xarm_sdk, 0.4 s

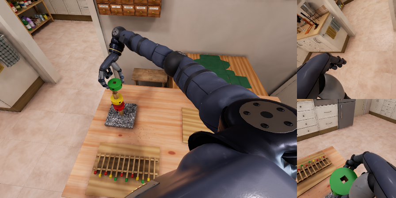R 560 -159 315, -53 6 -84, 12 99 0, 59, tips 16 8 124, 24 82 125, 6 82 125, -10 43 56, -22 42 51. L 497 385 506, 0 0 -100, -100 0 0, 96, tips 15 12 123, 21 -106 124, 4 -106 125, -13 -107 122, -28 -104 102. Base. Head -35 53. Camera 111 -42 769, 49 -35 -80, -58 -81 0
right.set_servo_cartesian([560.5, -158.8, 314.6, 180.0, -32.5, 173.2])
right.set_gripper_position(527)
right.move_thumb(15.5, 7.6, 124.3)
right.move_index(23.7, 82.0, 125.1)
right.move_middle(6.5, 82.2, 125.1)
right.move_ring(-10.2, 42.7, 56.0)
right.move_little(-21.9, 41.8, 50.8)
left.set_servo_cartesian([496.9, 384.6, 506.3, 180.0, 0.0, -90.0])
left.set_gripper_position(850)
left.move_thumb(15.1, 12.0, 123.1)
left.move_index(21.1, -105.7, 124.2)
left.move_middle(4.0, -106.2, 125.3)
left.move_ring(-12.5, -106.9, 121.5)
left.move_little(-28.1, -104.4, 102.2)
base.move(0.0, 0.0, 0.0)
head.move(-35.5, 53.2)

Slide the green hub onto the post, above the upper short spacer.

right.set_servo_cartesian([570.1, -147.7, 303.6, 179.5, -31.4, 172.8])
right.set_gripper_position(398)
right.move_thumb(16.2, 26.1, 122.5)
right.move_index(22.8, 73.2, 124.3)
right.move_middle(6.5, 72.3, 123.3)
right.move_ring(-10.6, 42.2, 55.8)
right.move_little(-21.5, 41.8, 50.7)
left.set_servo_cartesian([496.5, 383.6, 506.7, 180.0, 0.0, -90.0])
head.move(-35.3, 53.2)
